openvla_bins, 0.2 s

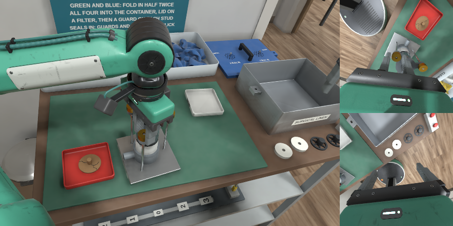R 429 -50 579, -12 69 72, 98 17 -1, 110. L -55 42 528, -11 69 72, -61 -62 50, 32. Base. Camera 591, 12 -69 -72

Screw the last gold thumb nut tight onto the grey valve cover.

128 128 128 128 128 128 255 128 128 128 136 70 66 74 128 128 128
